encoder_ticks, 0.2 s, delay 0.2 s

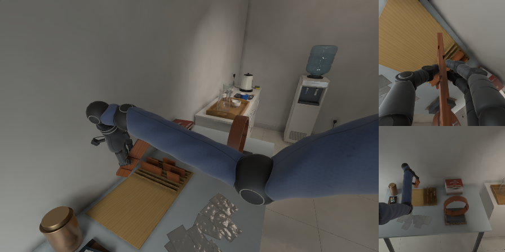R joints 33 25 11 68 -24 -104 73, 844 -707 199, -8 -32 -94, 31 -91 29, 10, tips 0 -16 176, 15 15 178, -15 17 178. Torso joints 912. Base. Camera 509 -146 657, 11 -89 -45, -99 -12 0
2419,2329,2177,2826,1778,868,2876,10,0,-16,176,15,15,178,-15,17,178,912,0,0,2048

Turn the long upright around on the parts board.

2479,2332,2080,2713,1741,818,2823,0,0,-2,170,15,4,174,-15,5,174,912,0,0,2048
